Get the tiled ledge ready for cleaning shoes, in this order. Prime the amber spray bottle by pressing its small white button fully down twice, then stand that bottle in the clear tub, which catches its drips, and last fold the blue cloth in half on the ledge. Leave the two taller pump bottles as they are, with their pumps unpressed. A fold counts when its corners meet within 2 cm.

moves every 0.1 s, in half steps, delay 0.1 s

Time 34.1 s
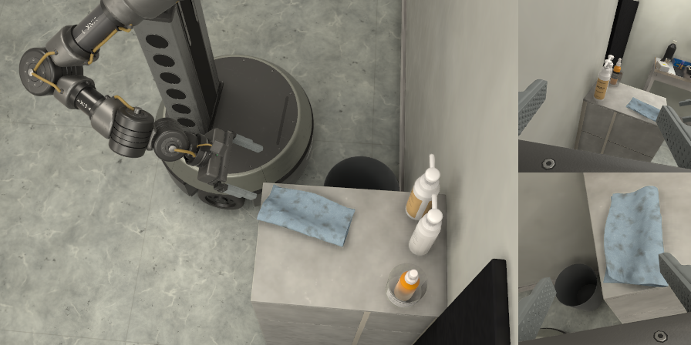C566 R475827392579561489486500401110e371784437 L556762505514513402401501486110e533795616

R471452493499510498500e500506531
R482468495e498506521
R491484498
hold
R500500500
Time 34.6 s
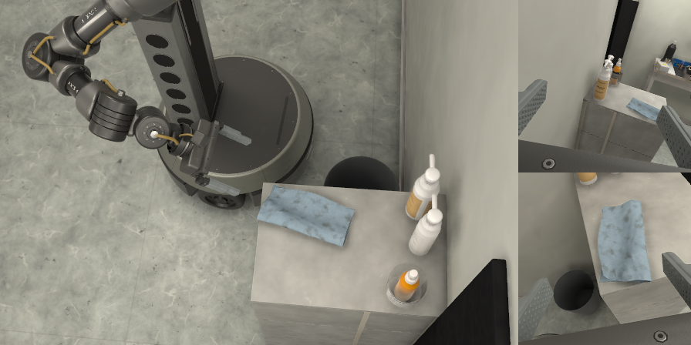C566 R470816391579559483480500402110e371785444 L556762505514513402401501486110e533795616

hold
hold
hold
hold
hold
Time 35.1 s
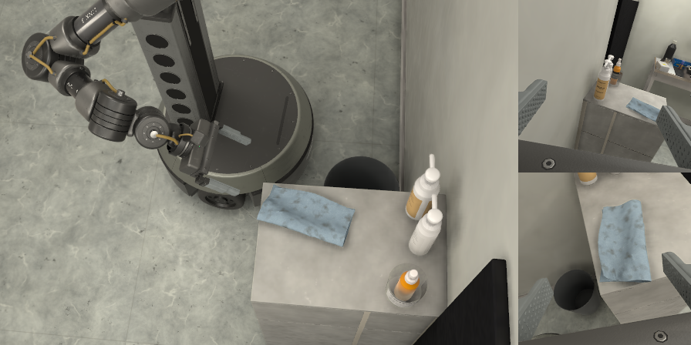C566 R470816391579559484480500402110e371785444 L556762505514513402401501486110e533795616

hold
hold
hold
hold
hold
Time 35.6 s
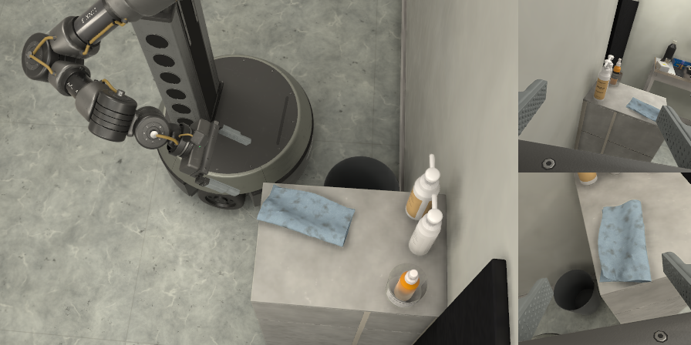C566 R470816391579559484480500402110e371785444 L556762505514513402401501486110e533795616

done
